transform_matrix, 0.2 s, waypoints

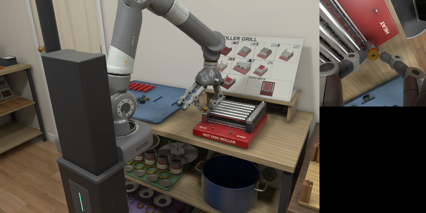R 444 -165 123, -8 5 -100, -84 53 9, 27, tips 0 -25 175, 30 123 158, 0 25 178, -30 123 158. Base. Camera -592 -725 620, 72 58 -39, 61 -79 -5
matrix: -0.535 -0.841 -0.077 0.444 -0.845 0.533 0.053 -0.165 -0.003 0.093 -0.996 0.123; gripper: 0.027; thumb: 0.000 -0.025 0.175; index: 0.030 0.123 0.158; middle: 0.000 0.025 0.178; ring: -0.030 0.123 0.158
base: 0.000 0.000 0.000

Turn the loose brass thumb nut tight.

matrix: -0.535 -0.839 -0.099 0.441 -0.845 0.532 0.060 -0.164 0.002 0.116 -0.993 0.113; gripper: 0.020; thumb: 0.000 -0.020 0.176; index: 0.030 0.125 0.157; middle: 0.000 0.024 0.178; ring: -0.030 0.125 0.157
base: 0.000 0.000 0.001
